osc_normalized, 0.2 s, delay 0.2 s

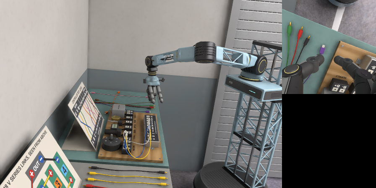R 661 -308 936, -2 11 -99, 8 99 10, 23, tips 0 -24 176, 30 125 157, 0 22 178, -30 122 159. Base. Camera 1528 1372 1612, -40 -86 -32, -92 39 8

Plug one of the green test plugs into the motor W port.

[-0.053, -0.171, -0.069, -0.014, 0.050, -0.055, 0.69, 0.000, 0.000, 0.000, 0.000, 0.000, 0.000, 0.000, 0.000, 0.000, 0.000, 0.000, 0.000, 0.000, 0.000, 0.000]
